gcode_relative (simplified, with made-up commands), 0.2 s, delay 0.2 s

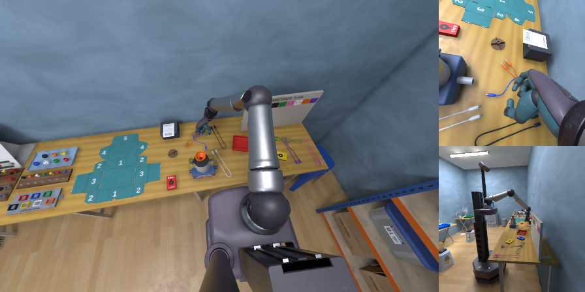R 584 185 97, -29 -18 -94, 28 92 -27, 10, tips 18 29 107, 18 65 108, 7 44 74, -10 40 66, -21 39 60. Base. Camera 11 147 901, 51 -5 -86, -10 -99 0

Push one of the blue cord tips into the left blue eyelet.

G91 G1 X0.0 Y0.3 Z-17.6 A1.8 B0.4 C2.9 S9.7
